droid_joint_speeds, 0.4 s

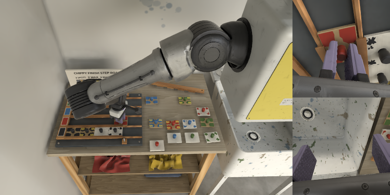R joints -18 23 -20 140 23 -109 22, 222 -185 1028, -2 14 -99, -24 96 14, 94. L joints -13 65 -33 92 55 -49 85, 252 509 860, 0 -1 -100, -91 42 0, 16. Torso joints 581. Base. Camera -408 394 1743, 67 -2 -74, -2 -100 0

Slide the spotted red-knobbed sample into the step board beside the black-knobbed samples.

[0.00, 0.00, 0.00, 0.00, 0.00, 0.00, 0.00, 0.00, 0.00, 0.03, 0.01, -0.11, 0.12, 0.06, -0.14, 0.70, 0.000, 0.000, 0.000, 0.000]
